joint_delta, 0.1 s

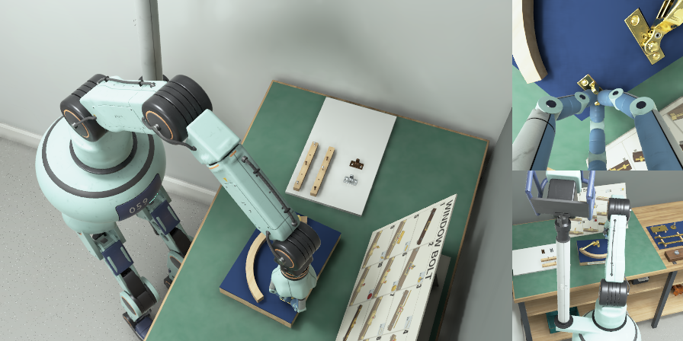R joints -4 39 84 -1 49 -31, 559 39 51, 0 0 -100, 81 58 0, 2, tips 0 -10 146, 7 4 146, -8 4 145. Torso joints 282. Base. Camera 983 -470 1550, -40 39 -83, 72 70 -2

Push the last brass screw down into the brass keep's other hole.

R500500500500500500509t500496500i504503500m497501500
